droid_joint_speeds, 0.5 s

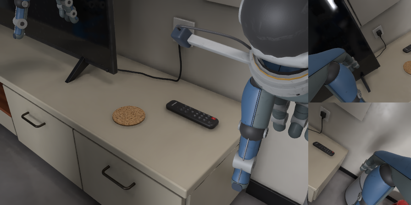R joints 111 17 -3 95 -19 22 2, 722 -411 198, 0 0 -100, 100 0 0, 154, tips 26 -17 196, 37 167 199, 7 168 200, -22 168 194. L joints 114 5 -1 92 -10 16 5, 775 309 242, 0 -1 -100, -100 1 0, 154, tips 26 17 196, 37 -167 198, 7 -168 200, -22 -169 194. Torso joints 114. Camera 265 -539 575, 64 54 -55, 65 -76 0

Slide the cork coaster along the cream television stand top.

[0.00, 0.00, 0.00, 0.00, 0.00, 0.00, 0.00, 0.00, 0.000, 0.000, 0.000, 0.000, 0.000, 0.000, 0.000, 0.000, 0.000, 0.000, 0.000, 0.000, -0.10, 0.00, 0.15, 0.19, -0.03, 0.26, 0.00, 0.00, 0.000, 0.000, 0.000, 0.000, 0.000, 0.000, 0.000, 0.000, 0.000, 0.000, 0.000, 0.000, 0.000]
